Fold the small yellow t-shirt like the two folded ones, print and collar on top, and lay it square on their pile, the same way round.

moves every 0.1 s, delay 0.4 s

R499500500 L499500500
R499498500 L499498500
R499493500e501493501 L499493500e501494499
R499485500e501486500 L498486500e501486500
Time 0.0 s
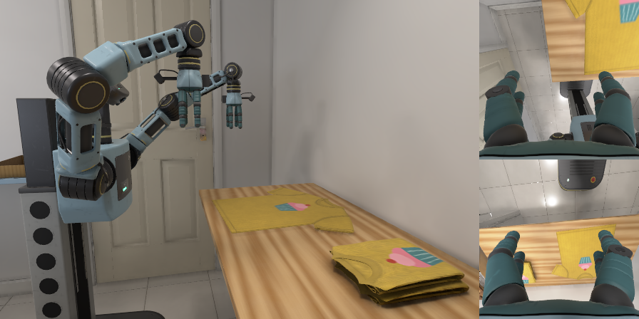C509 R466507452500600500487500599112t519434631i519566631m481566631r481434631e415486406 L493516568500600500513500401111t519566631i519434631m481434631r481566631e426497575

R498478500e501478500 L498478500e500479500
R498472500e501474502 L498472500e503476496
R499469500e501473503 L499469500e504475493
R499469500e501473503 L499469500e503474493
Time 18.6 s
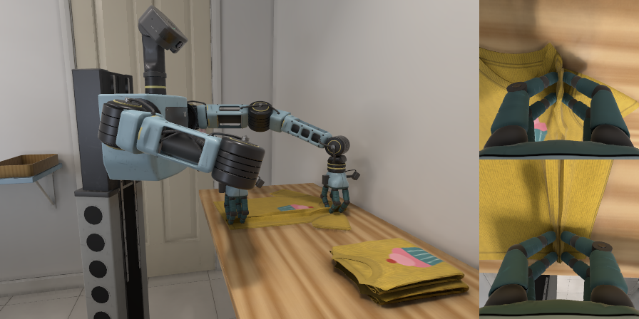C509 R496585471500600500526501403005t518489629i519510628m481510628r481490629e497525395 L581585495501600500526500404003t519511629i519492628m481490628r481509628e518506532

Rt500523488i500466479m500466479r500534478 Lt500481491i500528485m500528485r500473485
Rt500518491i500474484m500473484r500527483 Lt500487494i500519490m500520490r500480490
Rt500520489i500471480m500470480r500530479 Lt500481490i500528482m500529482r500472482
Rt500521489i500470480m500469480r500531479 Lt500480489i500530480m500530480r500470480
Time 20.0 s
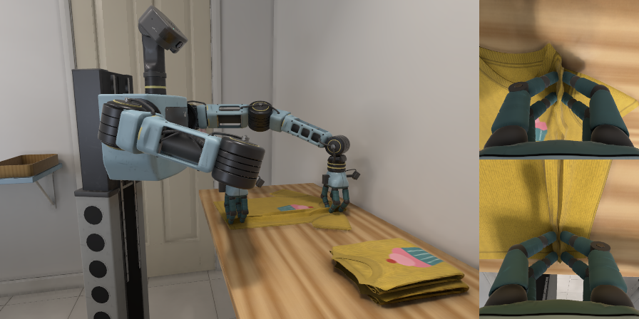C509 R496584471500600500526500403002t518490629i519508629m481509629r481491629e497525395 L581584495500600500526500404001t519510629i519493628m481491629r481508629e518506532

R499478500 L498477500
R499478500 L499477500
R499478500 L499477500
R499479499 L499479500
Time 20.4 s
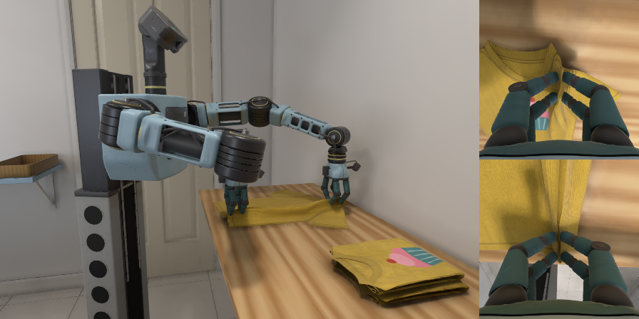C509 R496575471500600501526501403002t518490629i519508629m481509629r481491629e498521394 L581575495501600500526500404001t519510629i519493628m481491629r481508629e517500534

R499485499 L498485500
hold
hold
hold
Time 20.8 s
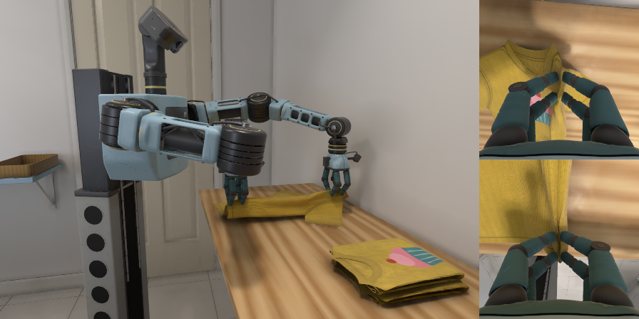C509 R496568471500600500526501403002t518490629i519508629m481509629r481491629e499518395 L581568495501600500526500404001t519510629i519493628m481491629r481508629e517497535

R499500500
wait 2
R499494500500499500500 L499494501
R499487500 L498486502499499500500
R499480499499498500500 L498480504499498500500
R499478499499498499500 L497477505499497500500
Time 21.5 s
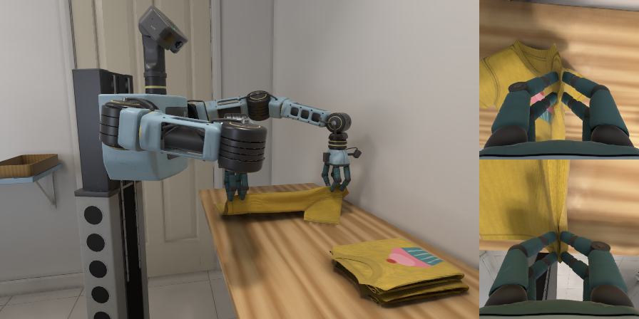C509 R496565471500600500526500403002t518490629i519508629m481509629r481491629e499517395 L581565495501600500526500404001t519510629i519493628m481491629r481508629e517496535

R500477498499497499500 L498476506499497500500
R501476498499497499500e501484501 L498475506499497500500
R501475497498497500500e502475501 L497474506499497500500
R501474497498497500500 L497474507498497499500
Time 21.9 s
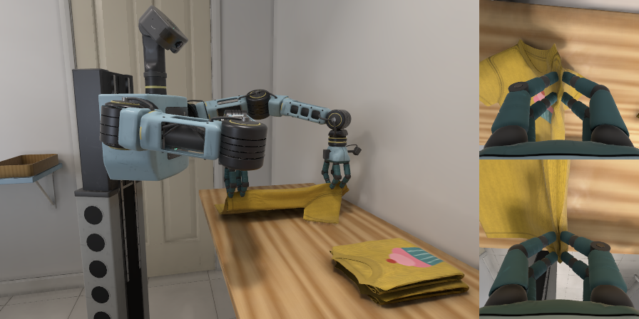C509 R496561471500600500528500404002t518490629i519508629m481509629r481491629e500514395 L581561496501600499528499404001t519510629i519493628m481491629r481508629e516493537

R501474496498496500500e499471499 L497474509498496499500
R502473496498496499500e498471500 L497473509498495499500
R503472495497495499500e497471499 L496472510498495499500
R503471495497494499500e496471500 L496471510498495499500
